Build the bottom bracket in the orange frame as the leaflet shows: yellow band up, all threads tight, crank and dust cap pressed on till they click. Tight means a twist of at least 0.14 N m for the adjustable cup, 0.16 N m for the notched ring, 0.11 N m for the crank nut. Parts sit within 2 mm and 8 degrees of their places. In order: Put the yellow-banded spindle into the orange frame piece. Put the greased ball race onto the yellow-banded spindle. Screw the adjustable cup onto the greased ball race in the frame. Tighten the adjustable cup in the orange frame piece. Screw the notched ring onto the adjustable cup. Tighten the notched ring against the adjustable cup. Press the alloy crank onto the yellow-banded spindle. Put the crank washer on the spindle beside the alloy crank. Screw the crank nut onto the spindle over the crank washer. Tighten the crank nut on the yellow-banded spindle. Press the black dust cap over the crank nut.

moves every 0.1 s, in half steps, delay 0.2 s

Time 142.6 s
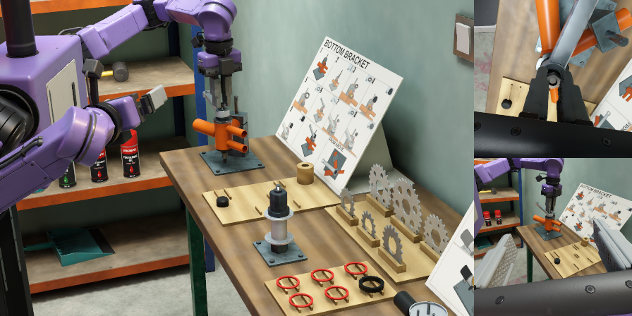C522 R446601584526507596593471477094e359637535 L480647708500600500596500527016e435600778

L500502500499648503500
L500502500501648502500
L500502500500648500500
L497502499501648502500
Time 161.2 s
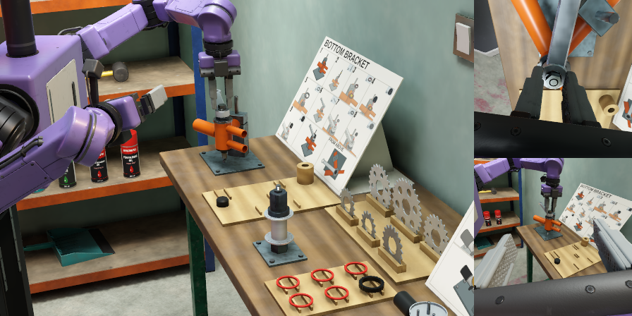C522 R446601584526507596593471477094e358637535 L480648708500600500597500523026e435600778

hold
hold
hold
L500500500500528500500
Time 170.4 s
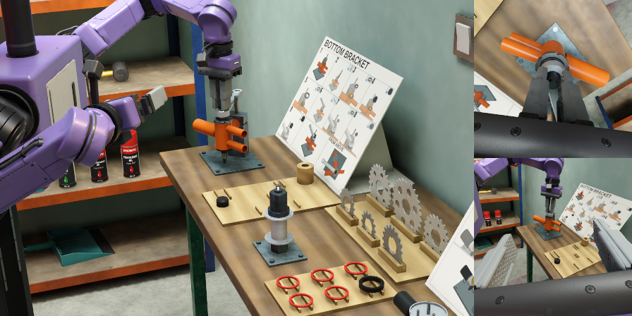C522 R446601584526507596593471477094e358637535 L480648707500600500422500562016e432593777

L499500503500538500500
hold
hold
hold
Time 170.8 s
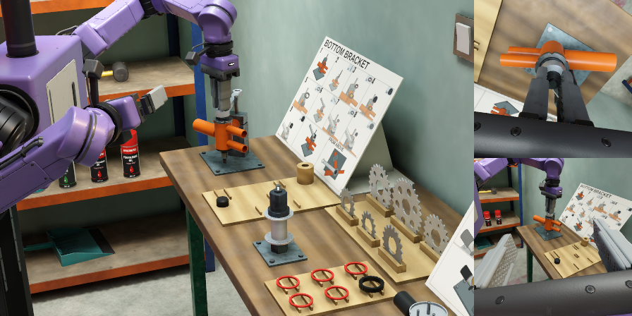C522 R446601584526507596593471477094e359637535 L480648707500600500443500582016e432592777

hold
L499500503500480500500
L499500503500458500500
L499500503502440499500
L499500503503432501500
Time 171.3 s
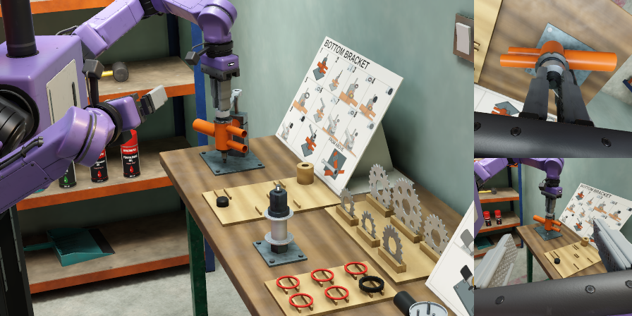C522 R446601584526507596593471477094e358637535 L480648707500600499436500577016e432592777

L499500503501430502500
L499500503501432502500
L498500504500452500500
hold
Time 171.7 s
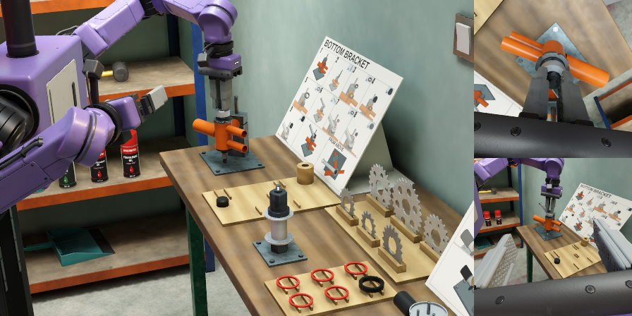C522 R446601584526507596593471477094e358637535 L480648707500600500412500547016e432593777

hold
hold
hold
L499500503500496500511
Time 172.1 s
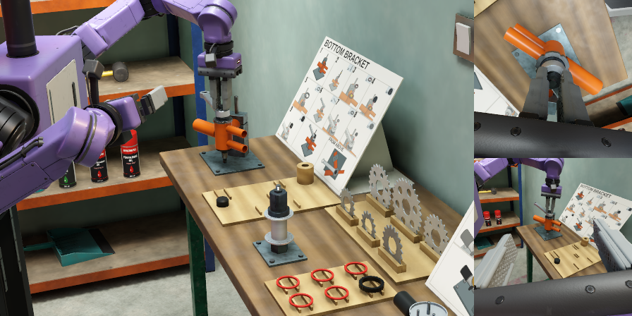C522 R447601584526507596593471477094e358637535 L480648707500600500408500538016e432593777

hold
hold
L500500500
hold
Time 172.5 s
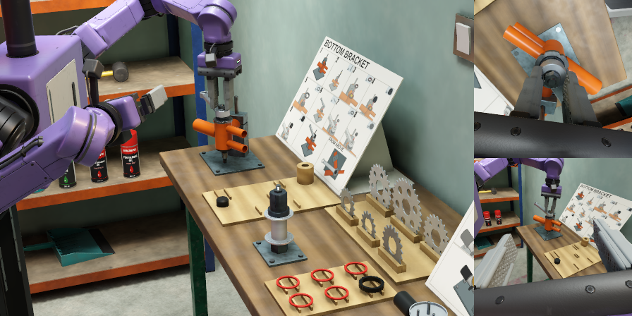C522 R446601584526507596593471477094e359637535 L479649708500600500407500537027e432593777

hold
hold
L498500501
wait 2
L499496491498496501500
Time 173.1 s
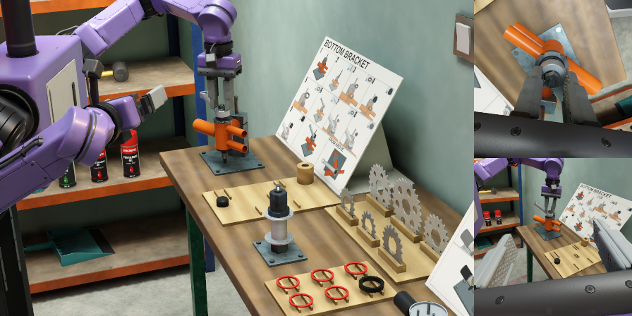C522 R446601584526507596593471477094e359637535 L479649708500600500407500536027e432593777

L498492478492492503500
L495494448480480506500
L493502422468466509513
L491522397452454510500
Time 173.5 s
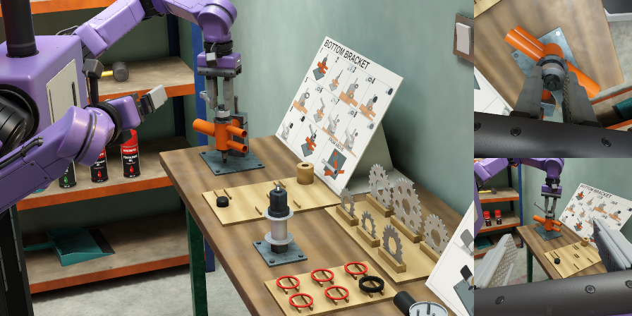C522 R446601584526507596593471477094e358637535 L479648706499600497406500534027e433593777

L492542379442444509500
L494562376436438503500
L497572376432436498500
L499576380432436491500e504580514
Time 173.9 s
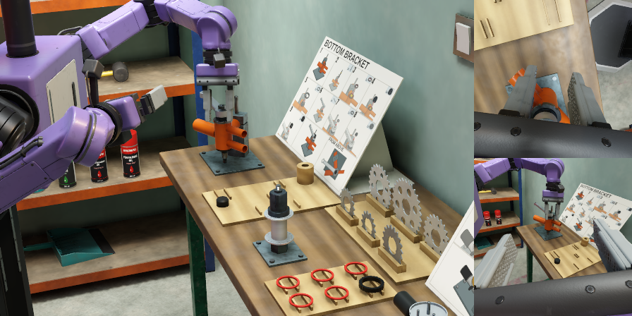C522 R446601584526507596593471477094e358637535 L478654685500594466400501502040e436601777

L501574383434438485500
L500564396439444482500
L496554405446452482500
L494540423456462483500
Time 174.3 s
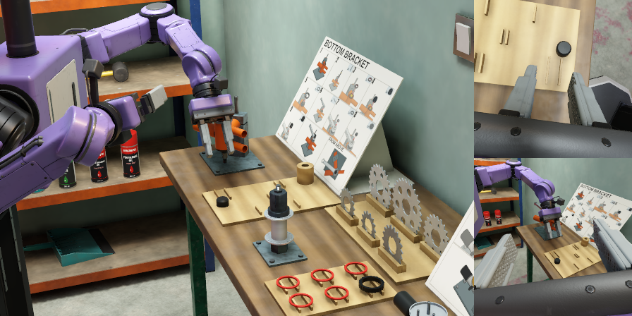C522 R446601584526507596593471477094e359637535 L479666668521579442405502469040e438611778

L494528439467472486500
L497514462476482489500
L499506479
hold
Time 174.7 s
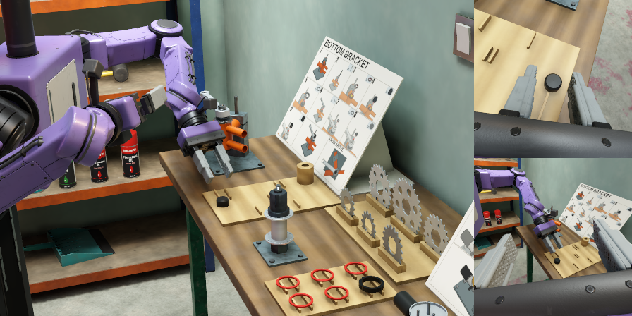C522 R446601584526507596593471477094e359637535 L479672656541561432414501449040e442622775

hold
hold
hold
L501506497
L502516496
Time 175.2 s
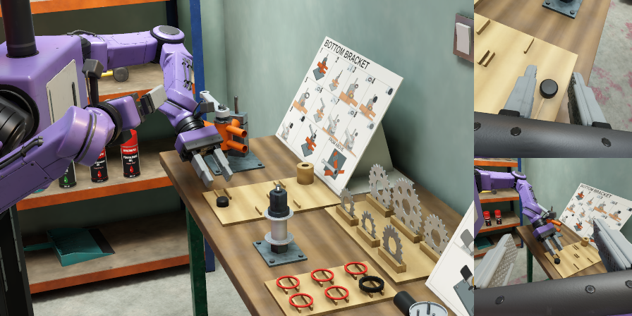C522 R446601584526507596593471477094e359637535 L479673654544558431415500447040e442626774

L505530492
L508542490
L507544488
L508540490
